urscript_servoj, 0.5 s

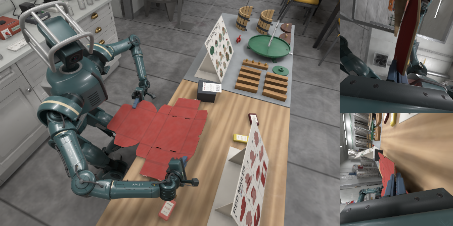R joints 70 52 -70 63 -39 66 -15, 597 -258 855, 26 87 -43, 28 -49 -82, 4. L joints 68 68 -116 121 9 42 -52, 269 84 791, -8 -100 -1, 2 -1 100, 2. Torso joints 249. Base. Camera 585 -725 1706, -8 65 -75, 99 13 0
servoj([1.2185, 0.9153, -1.2206, 1.0971, -0.6865, 1.1605, -0.2635]) # right
rq_move(247) # right
servoj([1.1941, 1.1821, -2.0314, 2.1123, 0.1547, 0.7326, -0.9072]) # left
rq_move(249) # left
set_torso([0.249])
set_base([0.000, 0.000, 0.0000])

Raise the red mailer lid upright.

servoj([1.0838, 0.8883, -1.0895, 1.0663, -0.6276, 1.1422, -0.7102]) # right
rq_move(242) # right
servoj([1.5911, 1.2188, -2.0949, 2.2683, 0.1296, 0.5871, -0.1281]) # left
rq_move(255) # left
set_base([0.000, 0.000, 0.0001])
